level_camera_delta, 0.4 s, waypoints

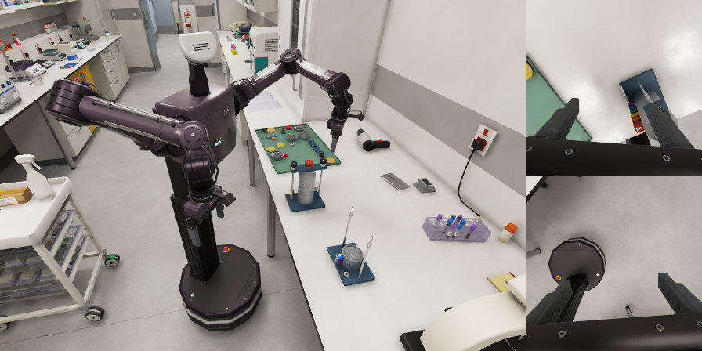R -163 585 546, 0 100 0, -44 0 -90, 110. L 320 618 1078, 0 100 -1, -35 -1 -94, 87. Base. Camera 901, -1 59 81, 100 1 0

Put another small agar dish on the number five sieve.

R500502495500500500500 L501500495501500500500 B489514517
